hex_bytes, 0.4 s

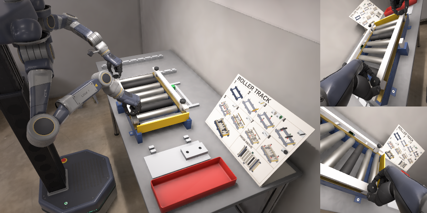R -136 668 816, 0 100 0, 98 0 20, 15, tips 15 26 125, 15 69 126, 6 43 74, -10 40 66, -21 39 59. L -276 667 1173, -1 100 0, -95 -1 32, 14, tips 16 -26 124, 15 -67 125, 7 -43 72, -10 -40 64, -21 -39 58. Base. Camera 794, -1 61 79, 100 1 0

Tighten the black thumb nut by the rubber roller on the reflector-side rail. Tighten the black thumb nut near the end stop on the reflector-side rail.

800800800800800800FFF8289A37558446567578017FF7DE8017FF7D780A8097D88057FE803800800800FFF8077BF7DF80C82C7E48017FF7DC8018017DC8027F27DD800800800
